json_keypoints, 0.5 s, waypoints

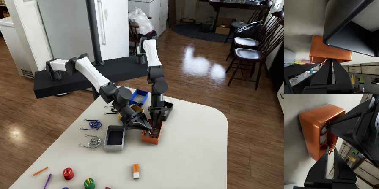R 694 66 53, 79 38 -48, 30 44 85, 13. L 673 109 31, 64 -29 -72, 31 95 -11, 2. Camera 1220 -210 679, -74 33 -59, 40 92 2
{"right": {"points": [598.6, 21.0, 110.7, 688.7, 59.2, 39.2, 698.7, 73.7, 67.3]}, "left": {"points": [597.2, 144.4, 117.2, 676.8, 120.0, 30.1, 669.9, 98.8, 32.7]}}

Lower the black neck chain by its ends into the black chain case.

{"right": {"points": [598.4, 21.6, 110.5, 686.2, 56.6, 32.8, 700.7, 77.7, 73.6]}, "left": {"points": [598.5, 144.3, 117.7, 680.3, 125.4, 30.2, 669.7, 92.9, 34.1]}}
